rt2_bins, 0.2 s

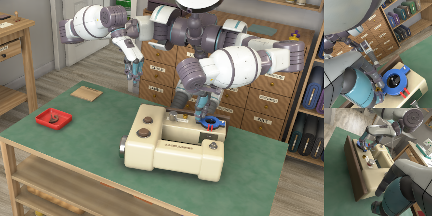R 686 -70 205, 0 -1 -100, 46 89 0, 5, tips 22 40 153, 24 77 155, 9 54 93. L 702 235 138, -2 0 -100, 100 3 -2, 6, tips 22 -45 153, 34 -71 154, 9 -72 154. Base. Camera 1873 537 874, -80 -31 -52, -41 91 8

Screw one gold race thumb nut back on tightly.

0 128 128 128 128 128 128 244 128 128 128 128 128 128 128 128 128 127 129 128 129 128 105 255 128 128 128 128 128 128 128 128 128 128 128 128
